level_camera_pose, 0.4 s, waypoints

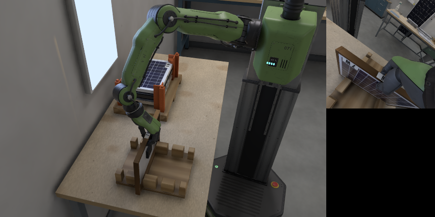R -62 797 779, -17 98 4, 95 18 -24, 0, tips 15 37 123, 21 50 124, 2 51 124, -12 50 122. Base. Camera 972, 0 64 77, 100 0 0
R484699445483598504595518476000t500500500i500500500m500500500r500500500 B500500500

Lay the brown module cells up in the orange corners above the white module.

R484691445483598504595518476000t506540475i497477486m503488493r501492496
